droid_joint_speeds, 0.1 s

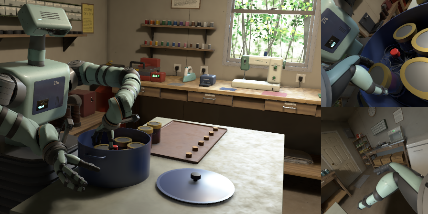R joints 86 94 -103 122 25 -80 -142, 555 -426 208, 92 18 -34, 19 -98 0, 81, tips 13 -10 103, 20 86 105, 5 88 105. L joints 102 14 -86 70 -97 125 11, 381 -50 131, 0 0 -100, 93 -36 0, 65, tips 13 -2 105, 20 -80 106, 5 -80 105. Torso joints 239. Base. Camera 979 -1097 571, -34 91 -23, 93 35 5

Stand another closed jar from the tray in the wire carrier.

[0.00, 0.00, 0.00, 0.00, 0.00, 0.00, 0.00, 0.00, 0.000, 0.000, 0.000, 0.000, 0.000, 0.000, 0.000, 0.000, 0.000, -0.11, -0.05, -0.05, -0.04, -0.04, -0.11, 0.02, 0.37, -0.006, 0.130, 0.025, 0.008, -0.069, -0.001, -0.001, -0.066, 0.010, 0.000, 0.000, 0.000, 0.00]
